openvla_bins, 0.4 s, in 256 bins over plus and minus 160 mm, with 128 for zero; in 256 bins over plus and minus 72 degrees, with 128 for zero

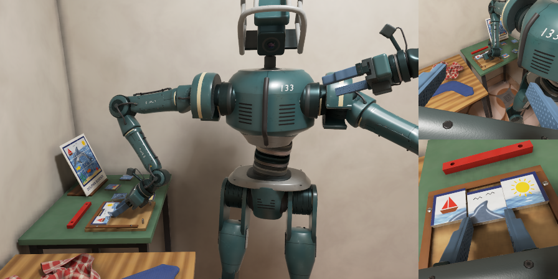R -340 263 1217, -78 60 18, 2 -27 96, 44. L 299 -128 777, -82 20 54, 56 8 82, 110. Base. Camera 1425, -3 -96 -27

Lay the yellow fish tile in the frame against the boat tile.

122 128 128 128 128 128 102 128 128 128 128 128 128 255 128 128 128
